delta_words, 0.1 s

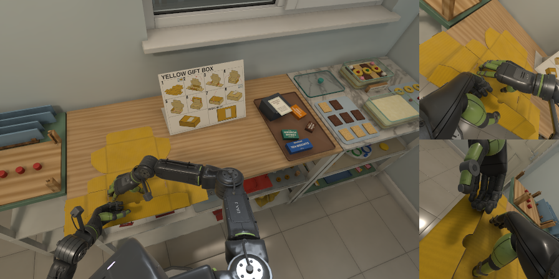R -265 966 384, -4 100 6, -96 -2 -27, 96, tips 16 -12 123, 21 106 124, 3 108 125, -13 107 122, -28 104 102. L -254 892 301, 77 42 49, 64 -53 -56, 45, tips 15 -16 125, 22 -77 126, 4 -75 125, -12 -78 122, -28 -80 109. Base. Camera 980, 6 82 58, 100 -7 0

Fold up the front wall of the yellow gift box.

R right 2 down 7 near 2 tipright 1t501502501i500500500m502499500r500500500l500500500 L left 14 up 13 near 8 tipnear 2 cw 1 open 2t500500500i500500500m501495501r500500500 B500500500
